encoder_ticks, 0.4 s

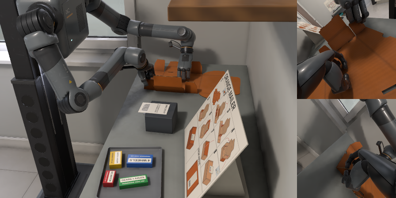R joints 19 15 -62 110 26 -63 -22, 379 144 38, 21 3 -98, 0 100 4, 0, tips 20 37 106, 25 55 105, 6 48 68, -13 41 57. L joints 21 41 -21 83 79 -82 -77, 531 273 -1, 1 5 -100, 2 100 5, 6, tips 17 -30 106, 25 -61 106, 6 -44 74, -13 -40 65. Torso joints 699. Base. Camera 671 -1241 778, -18 85 -50, 98 18 -5
2260,2216,1345,3299,2346,1329,1798,0,20,37,106,25,55,105,6,48,68,-13,41,57,2292,2515,1814,2989,2943,1116,1177,6,17,-30,106,25,-61,106,6,-44,74,-13,-40,65,699,0,0,2048

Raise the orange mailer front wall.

2318,2193,1386,3256,2430,1276,1794,0,21,59,94,24,36,93,6,48,67,-13,43,56,2290,2510,1808,2976,2939,1122,1167,9,17,-28,107,25,-64,108,6,-44,73,-13,-40,65,699,0,0,2048
